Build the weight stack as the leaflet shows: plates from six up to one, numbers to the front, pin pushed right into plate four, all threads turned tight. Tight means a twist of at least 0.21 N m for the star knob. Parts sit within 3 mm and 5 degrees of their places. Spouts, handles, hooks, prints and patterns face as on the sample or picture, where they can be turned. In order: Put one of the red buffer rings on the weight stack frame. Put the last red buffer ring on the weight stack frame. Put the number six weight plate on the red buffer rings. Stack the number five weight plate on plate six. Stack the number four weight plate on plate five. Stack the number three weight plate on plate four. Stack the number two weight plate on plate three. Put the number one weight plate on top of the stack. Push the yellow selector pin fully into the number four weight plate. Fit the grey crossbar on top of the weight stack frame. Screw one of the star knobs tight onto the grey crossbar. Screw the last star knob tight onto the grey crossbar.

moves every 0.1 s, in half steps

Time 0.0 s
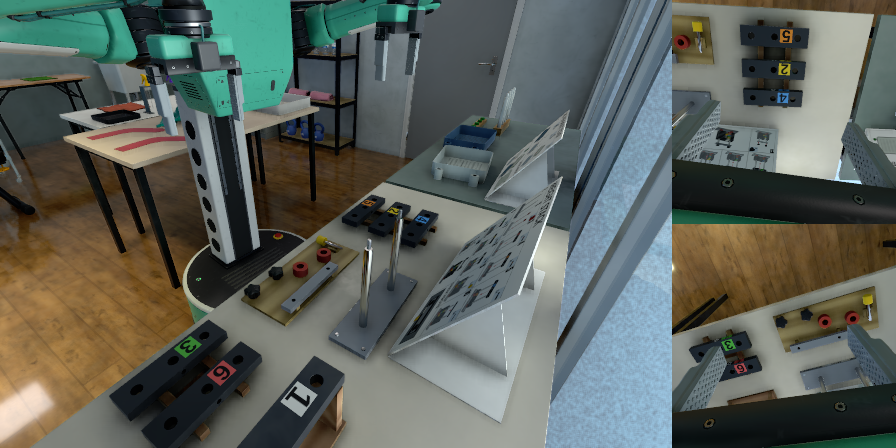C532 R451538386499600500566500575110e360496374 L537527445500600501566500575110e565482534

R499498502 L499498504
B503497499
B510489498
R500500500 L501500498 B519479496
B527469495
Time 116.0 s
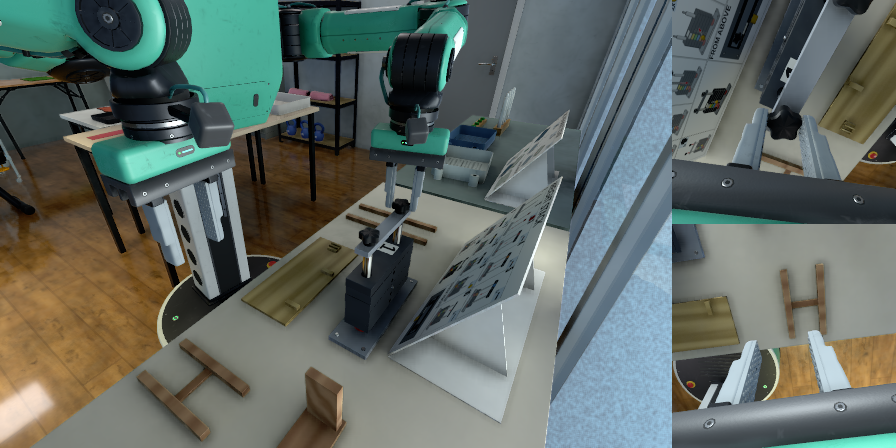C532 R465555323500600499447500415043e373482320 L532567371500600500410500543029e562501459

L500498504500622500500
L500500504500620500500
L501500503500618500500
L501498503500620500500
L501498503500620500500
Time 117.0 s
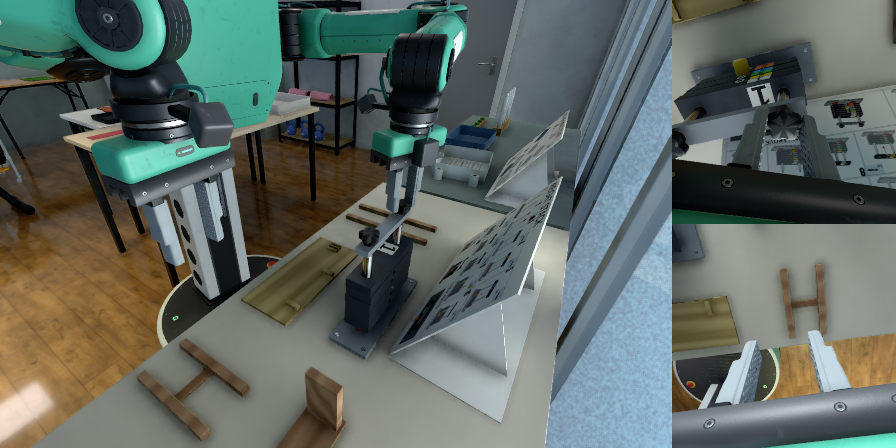C532 R465555323500600499447500415043e373482320 L532568371500600500590500543029e562504459

L501498503500612500500
L499498502500570500500
hold
L499498502500504500500
hold
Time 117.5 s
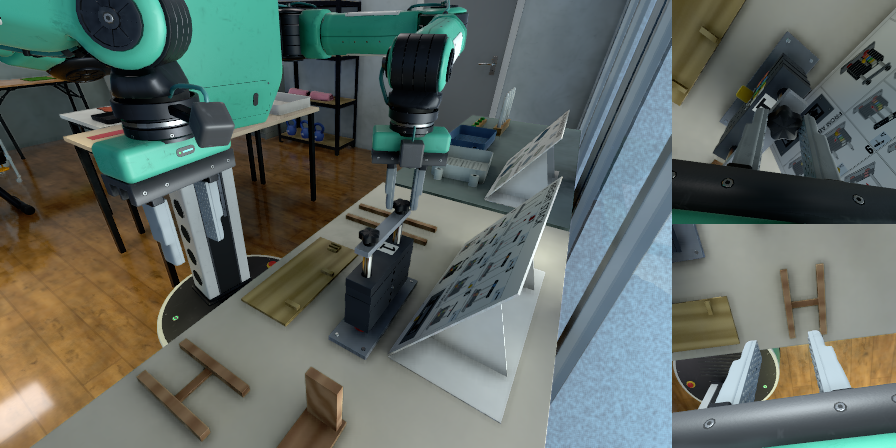C532 R465555323500600499447500415043e373482320 L532568371500600500600500491029e562505459

L501498503500492500512
L501498503500450500500
L499498504500404500500e498494495
L499500504500384500500
L499498504498382499500
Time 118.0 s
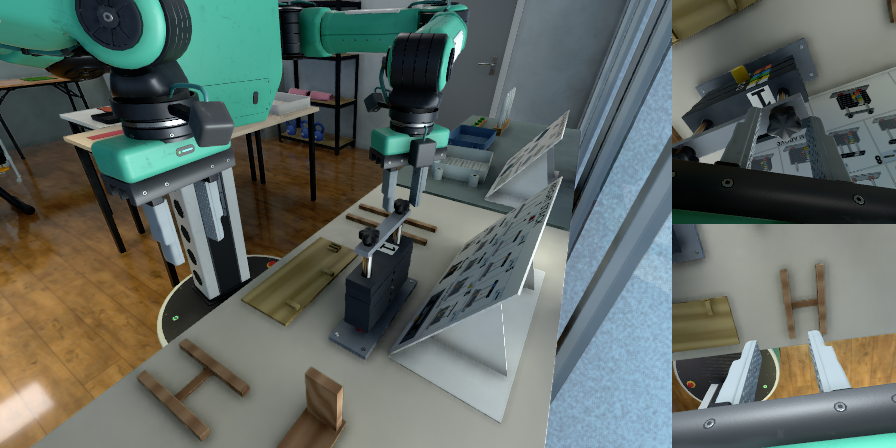C532 R465555323500600499447500415043e373481320 L532567371500600501588500548041e562503459

L499500504498382499500
L501498503500380500500
L501498503500382500500e498494499
L499498502498380499500
L499496502498382499500
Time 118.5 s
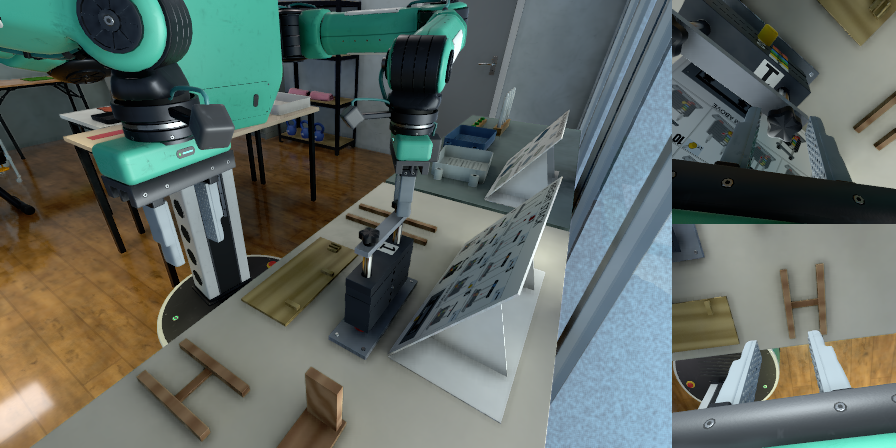C532 R465556323500600499447500415043e373483320 L532568371501600500495500600041e562502459

L499496504499380502500
L500500504499380502500
L501500503500380500500e498496495
L499498502500382500500
L499498502498380499500
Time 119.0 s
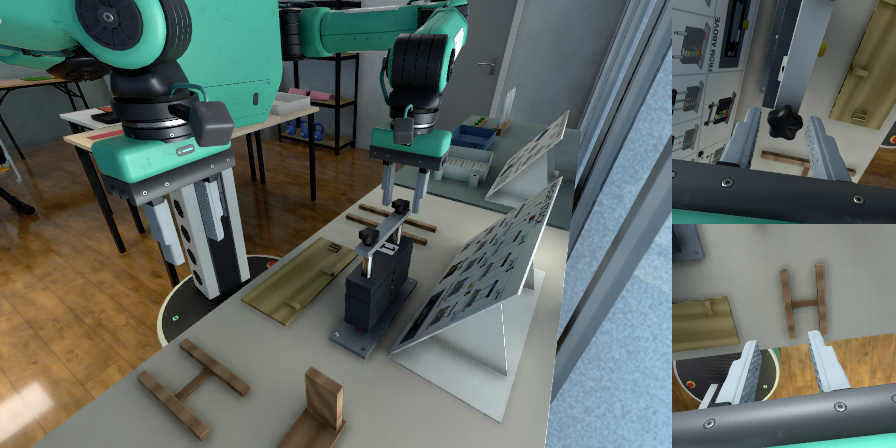C532 R465555323500600499447500415043e373482320 L532568371500600501408500539041e562501458

L499500504498380499500
L499498502500380500500e497492497
L499496502500380500500
L501496503500380500500
L500498504500380500500
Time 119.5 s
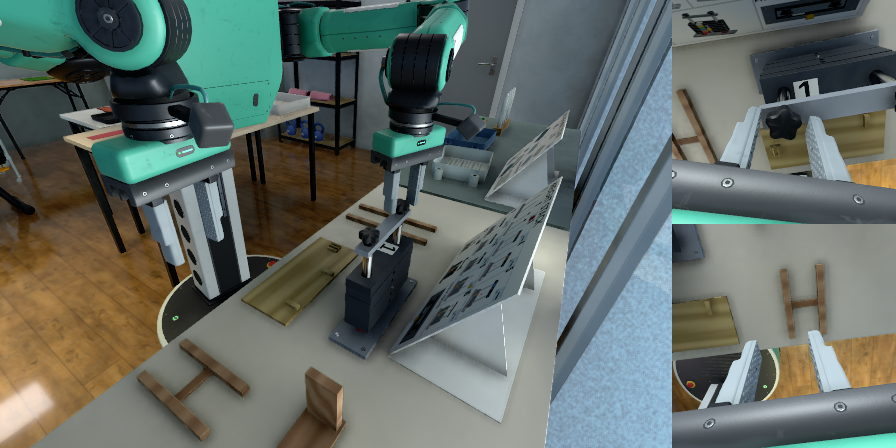C532 R465555323500600499447500415043e373482320 L532568371500600500425500434041e561499458

L500500504500380500500
L499498502500382500500e496490494
L499498502500380500500
L499498502498380499500
L499498502498396499480
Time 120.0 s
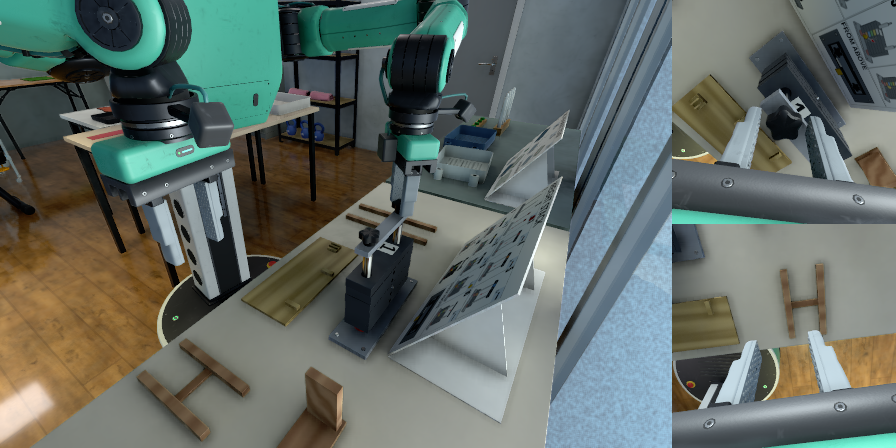C532 R465555323500600499447500415043e373482320 L532568371500600500527500404041e561497458

L501498503500480500500
L500498504502570501500
L499498504500610500500
L499498504500618500500
L499498504503620499500e498506495
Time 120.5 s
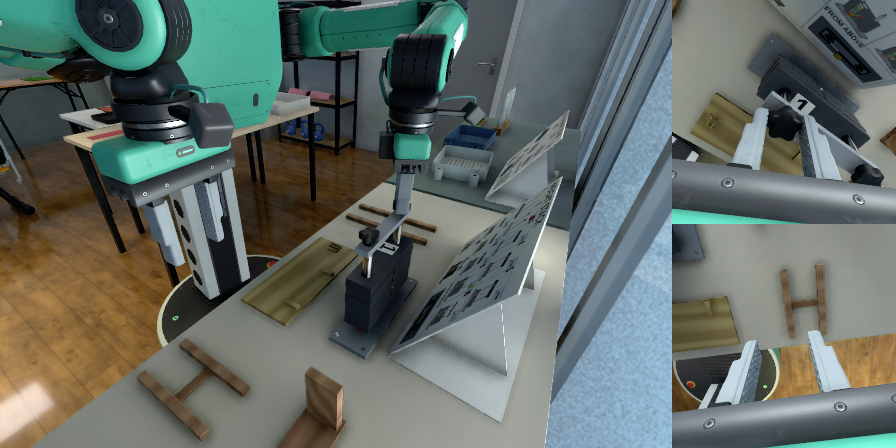C532 R465555323500600499447500415043e373482320 L532568371500600500478500402029e561499459

L499498504501620498500
L499498504501622498500
L500498504503620499500
L500498504503618499500
L500498504501620498500
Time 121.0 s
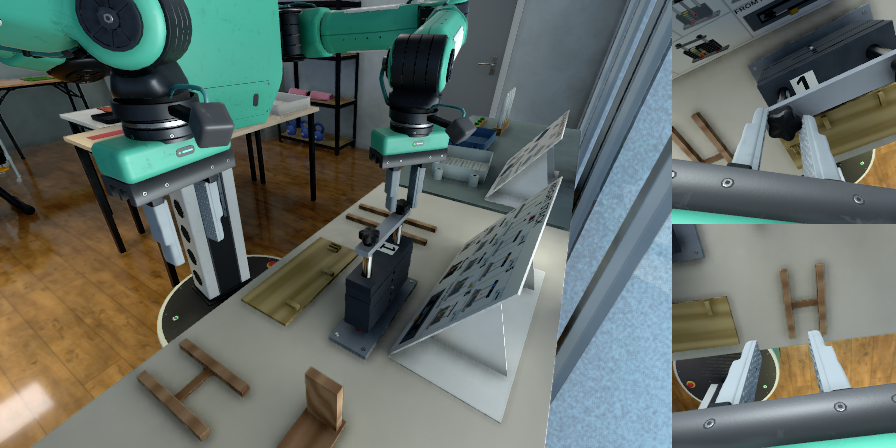C532 R465555323500600499447500415043e373482320 L532568371500600500403500477029e562501459

L500498504501620498500e498502495
L500498504501618498500
L499498504501620498500
L499498504501622498500
L499498504500620500500
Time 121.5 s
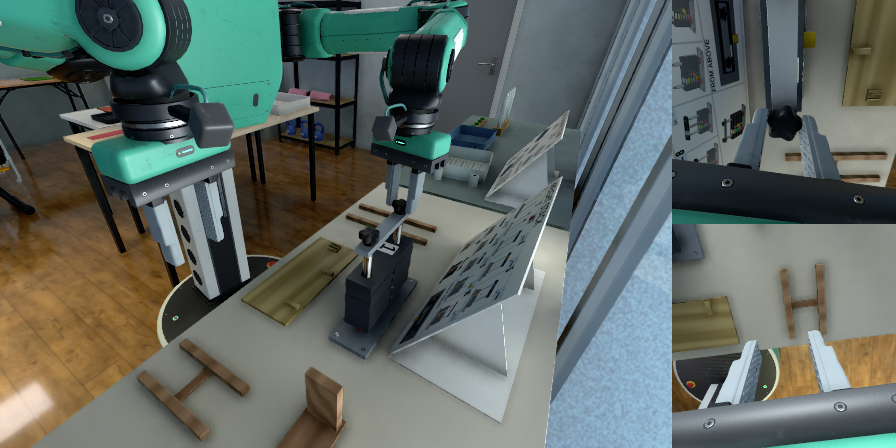C532 R465555323500600499447500415043e373482320 L532568371500600500438499579029e562502459

L500498504500618500500
L500498504500620500500
L500498504500620500500e499502497
L500498504500620500500
L499498504500618500500
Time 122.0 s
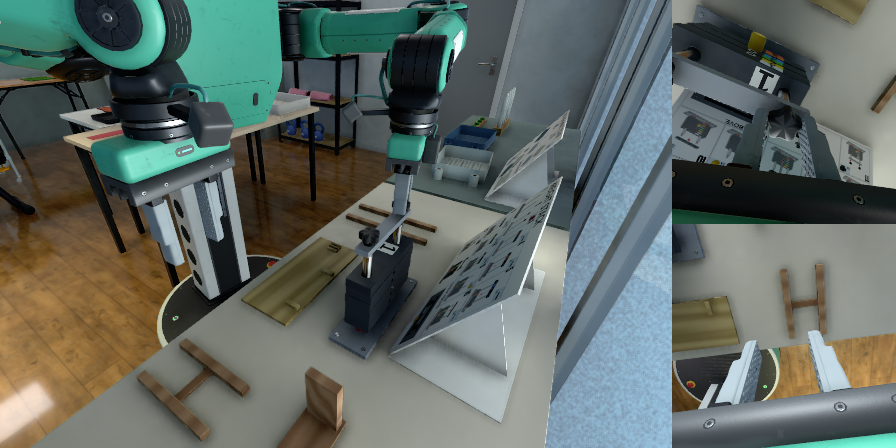C532 R465555323500600499447500415043e373482320 L532568371500600500544500590029e562503459

L499498504500620500500
L500498504500620500500
L500498504500618500500
L500498504500612500500
L500498504500572500500
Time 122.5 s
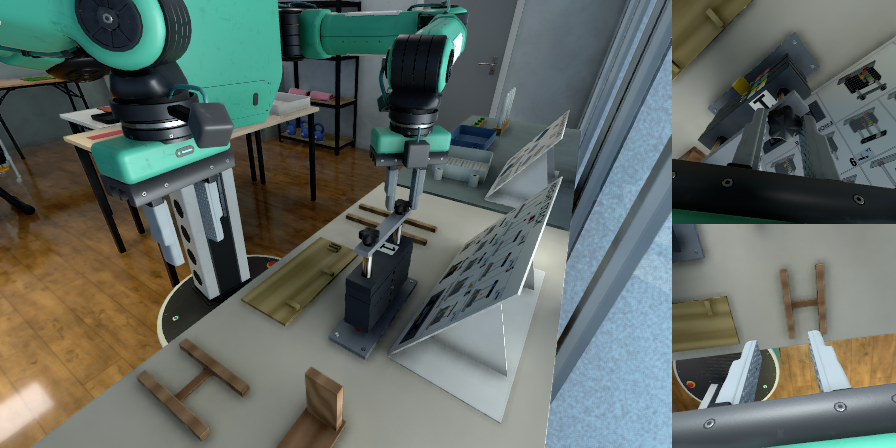C532 R465555323500600499447500415043e373482320 L532568371500600500600500501029e562505459

hold
hold
hold
L499498502500450500511e497492497
L499498502500400500500
